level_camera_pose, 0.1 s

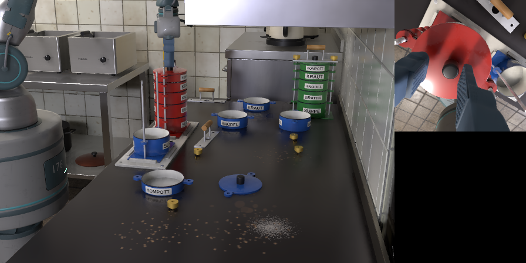R -93 262 1496, -1 100 -1, 6 -1 -100, 40. Base. Camera 505, 0 32 95, 100 0 0
R477566624499600499506499400040 B500500500

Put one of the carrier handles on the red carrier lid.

R478559625500600499504499400042
